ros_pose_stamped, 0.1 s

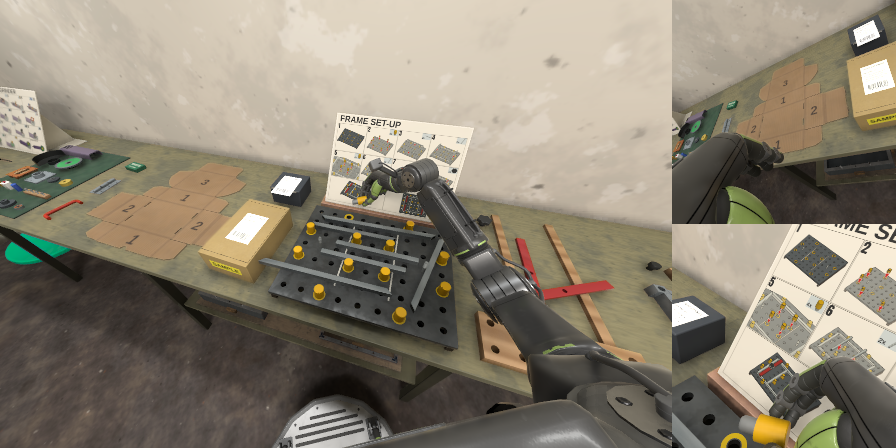R 638 -202 943, 13 40 -90, 99 -12 9, 19, tips 15 29 124, 24 63 125, 6 63 125, -10 43 56, -22 42 51. L 303 432 1179, 0 0 -100, -100 0 0, 96, tips 15 12 123, 21 -106 124, 4 -106 125, -13 -107 122, -28 -104 102. Base. Head -10 45. Camera 102 -13 1391, 70 -12 -71, -18 -98 0
right_pose: {position: {x: 0.6383, y: -0.2022, z: 0.9430}, orientation: {x: -0.724, y: -0.654, z: -0.189, w: 0.108}}
right_gripper: {position: 0.0190}
right_thumb: {thumb_x: 0.0152, thumb_y: 0.0290, thumb_z: 0.1240}
right_index: {index_x: 0.0238, index_y: 0.0632, index_z: 0.1251}
right_middle: {middle_x: 0.0061, middle_y: 0.0629, middle_z: 0.1254}
right_ring: {ring_x: -0.0099, ring_y: 0.0425, ring_z: 0.0560}
right_little: {little_x: -0.0219, little_y: 0.0420, little_z: 0.0510}
left_pose: {position: {x: 0.3031, y: 0.4315, z: 1.1786}, orientation: {x: 0.707, y: -0.707, z: 0.000, w: 0.000}}
left_gripper: {position: 0.0960}
left_thumb: {thumb_x: 0.0151, thumb_y: 0.0120, thumb_z: 0.1231}
left_index: {index_x: 0.0211, index_y: -0.1057, index_z: 0.1242}
left_middle: {middle_x: 0.0040, middle_y: -0.1062, middle_z: 0.1253}
left_ring: {ring_x: -0.0125, ring_y: -0.1069, ring_z: 0.1215}
left_little: {little_x: -0.0281, little_y: -0.1044, little_z: 0.1022}
base: {forward: 0.0000, left: 0.0000, turn_left: 0.000}
head: {pan: -0.176, tilt: 0.784}

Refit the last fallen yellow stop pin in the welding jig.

right_pose: {position: {x: 0.6395, y: -0.1963, z: 0.9487}, orientation: {x: -0.703, y: -0.696, z: -0.132, w: 0.071}}
right_gripper: {position: 0.0045}
right_thumb: {thumb_x: 0.0169, thumb_y: 0.0451, thumb_z: 0.1190}
right_index: {index_x: 0.0226, index_y: 0.0547, index_z: 0.1225}
right_middle: {middle_x: 0.0055, middle_y: 0.0539, middle_z: 0.1217}
right_ring: {ring_x: -0.0104, ring_y: 0.0420, ring_z: 0.0565}
right_little: {little_x: -0.0215, little_y: 0.0420, little_z: 0.0509}
left_pose: {position: {x: 0.3028, y: 0.4315, z: 1.1787}, orientation: {x: 0.707, y: -0.707, z: 0.000, w: 0.000}}
head: {pan: -0.175, tilt: 0.784}
